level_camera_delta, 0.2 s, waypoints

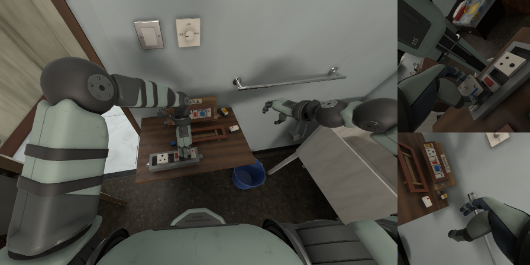R 289 391 364, 7 95 31, -52 -23 82, 49, tips 13 9 105, 20 69 105, 5 70 105, -9 33 55. L -66 497 273, 0 100 -2, -16 2 99, 40, tips 13 -13 104, 20 -66 105, 5 -66 105, -9 -36 47. Base. Head -3 54. Camera 1432, 0 81 59, 100 0 0

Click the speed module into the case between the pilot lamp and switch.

R500500500500500500501t500500500i500501499m500500500r500500500 L501504499502499500485t501480496i499510498m500511497r500500500
